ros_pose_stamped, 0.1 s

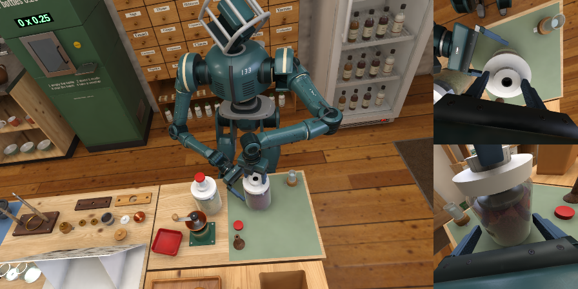R 441 90 55, 47 80 -37, 86 -50 0, 110. L 459 118 168, -1 1 -100, 32 95 1, 68. Base. Camera 1124 272 1116, -64 -27 -72, -21 96 -17
right_pose: {position: {x: 0.4408, y: 0.0895, z: 0.0546}, orientation: {x: -0.717, y: -0.412, z: -0.489, w: 0.280}}
right_gripper: {position: 0.1100}
left_pose: {position: {x: 0.4588, y: 0.1176, z: 0.1678}, orientation: {x: -0.161, y: -0.987, z: -0.004, w: 0.005}}
left_gripper: {position: 0.0682}
base: {forward: 0.0000, left: 0.0000, turn_left: 0.000}

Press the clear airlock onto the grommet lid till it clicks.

right_pose: {position: {x: 0.4382, y: 0.0846, z: 0.0577}, orientation: {x: -0.716, y: -0.414, z: -0.487, w: 0.280}}
left_pose: {position: {x: 0.4579, y: 0.1181, z: 0.1743}, orientation: {x: -0.157, y: -0.988, z: -0.003, w: 0.003}}
base: {forward: 0.0000, left: -0.0001, turn_left: 0.000}
